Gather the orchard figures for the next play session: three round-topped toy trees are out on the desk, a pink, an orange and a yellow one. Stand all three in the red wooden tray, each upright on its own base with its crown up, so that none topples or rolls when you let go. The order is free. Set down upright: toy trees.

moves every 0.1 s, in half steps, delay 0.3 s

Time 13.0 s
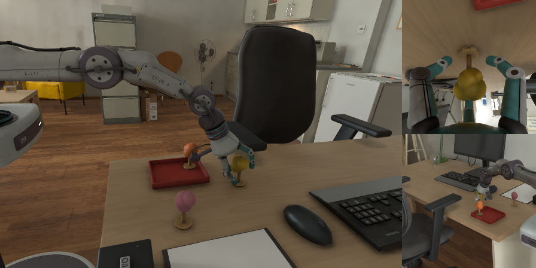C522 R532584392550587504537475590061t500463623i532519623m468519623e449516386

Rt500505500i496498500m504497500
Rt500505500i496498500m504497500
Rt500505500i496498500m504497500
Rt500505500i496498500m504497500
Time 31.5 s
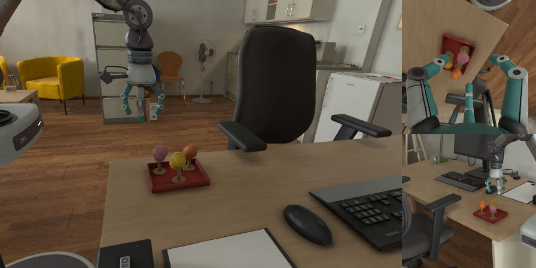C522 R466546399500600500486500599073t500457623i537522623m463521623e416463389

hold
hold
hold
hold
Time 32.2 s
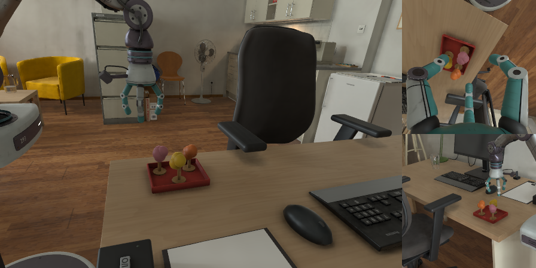C522 R466546399500600500486500599073t500457623i537522623m463521623e416463389

done
